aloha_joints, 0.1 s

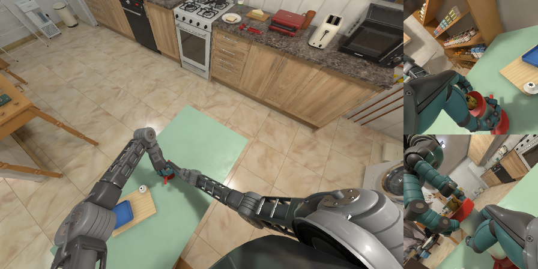R joints 4 -8 -23 52 139 -26 -68, 479 113 920, 19 96 -20, 98 -19 0, 0, tips 16 41 121, 21 61 122, 4 50 123, -12 59 120. L joints 57 8 -80 51 86 -102 -141, 474 74 991, 0 -1 -100, 100 -6 0, 71, tips 15 -4 125, 23 -90 126, 6 -90 125, -10 -41 66. Torso joints 596. Base. Camera 214 -32 1740, 38 -23 -90, -51 -86 0
[1.003, 0.146, -1.392, 0.884, 1.493, -1.783, -2.458, 0.74, 0.015, -0.004, 0.125, 0.023, -0.090, 0.126, 0.006, -0.090, 0.125, -0.010, -0.041, 0.066, 0.063, -0.143, -0.396, 0.906, 2.421, -0.454, -1.186, 0.00, 0.016, 0.041, 0.121, 0.021, 0.061, 0.122, 0.004, 0.050, 0.123, -0.012, 0.059, 0.120, 0.596, 0.000, 0.000, 0.000]

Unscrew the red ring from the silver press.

[1.003, 0.147, -1.392, 0.885, 1.493, -1.783, -2.457, 0.66, 0.015, -0.008, 0.125, 0.023, -0.086, 0.126, 0.006, -0.085, 0.125, -0.010, -0.041, 0.066, 0.062, -0.139, -0.401, 0.913, 2.419, -0.444, -1.179, 0.00, 0.019, 0.067, 0.109, 0.021, 0.052, 0.120, 0.005, 0.043, 0.120, -0.012, 0.055, 0.119, 0.597, 0.000, 0.000, 0.000]
